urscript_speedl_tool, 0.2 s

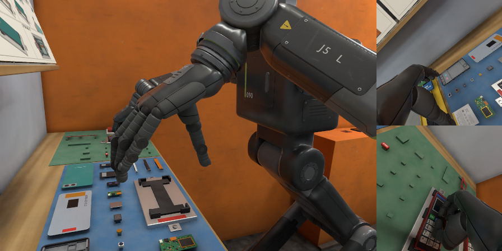R -265 293 1031, 3 99 16, -96 7 -26, 0, tips 17 35 106, 18 58 108, 6 43 72, -10 40 62, -21 39 57. L -28 129 324, 0 100 0, 95 0 30, 96, tips 15 12 123, 21 -106 124, 4 -106 125, -13 -107 122, -28 -104 102. Base. Camera 316, 1 23 97, 100 -3 0

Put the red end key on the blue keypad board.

speedl(in_tool([0.018, 0.004, -0.054, -0.02, 0.03, 0.00]), a=5) # right
rq_move(246) # right
set_thumb([0.000, -0.011, 0.000]) # right
set_index([0.001, 0.018, 0.001]) # right
set_middle([0.000, 0.000, 0.000]) # right
set_ring([0.000, 0.001, 0.005]) # right
set_little([-0.001, -0.004, 0.006]) # right
speedl(in_tool([0.000, 0.000, 0.000, 0.00, 0.00, 0.00]), a=5) # left
rq_move(0) # left
set_thumb([0.000, 0.000, 0.000]) # left
set_index([0.000, 0.000, 0.000]) # left
set_middle([0.000, 0.000, 0.000]) # left
set_ring([0.000, 0.000, 0.000]) # left
set_little([0.000, 0.000, 0.000]) # left
set_base([0.000, 0.000, 0.00])
